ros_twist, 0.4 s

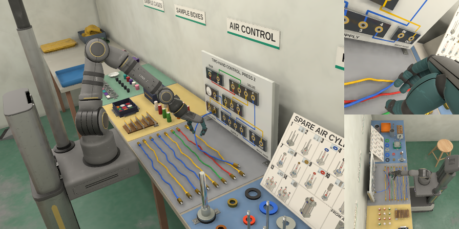R 460 -67 132, 10 9 -99, 69 -73 0, 22, tips 13 22 104, 18 57 105, 4 57 105. Base. Camera -81 -1141 881, 33 81 -48, 89 -43 -12

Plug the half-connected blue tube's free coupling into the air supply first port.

twist: {linear: {x: 0.000, y: 0.004, z: 0.000}, angular: {x: 0.00, y: 0.00, z: 0.00}}
gripper: {position: 0.022}
thumb: {thumb_x: 0.000, thumb_y: 0.000, thumb_z: 0.000}
index: {index_x: 0.000, index_y: 0.000, index_z: 0.000}
middle: {middle_x: 0.000, middle_y: 0.000, middle_z: 0.000}
cmd_vel: {linear: {x: -0.001, y: -0.033}, angular: {z: -0.005}}
